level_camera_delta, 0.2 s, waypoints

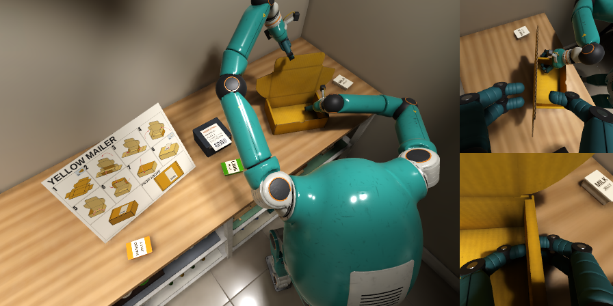R 399 964 855, 7 78 63, 98 -17 11, 5, tips 0 -22 129, 12 1 131, -12 0 131. L 219 678 867, 51 86 4, 17 -5 -98, 34, tips 0 26 129, 12 -25 131, -12 -25 130. Base. Camera 976, 0 85 53, 100 0 0

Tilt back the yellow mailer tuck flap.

R501507501503500499495t500506497i500494496m500495497 L498500501501499500501t500500500m500500500 B500500500
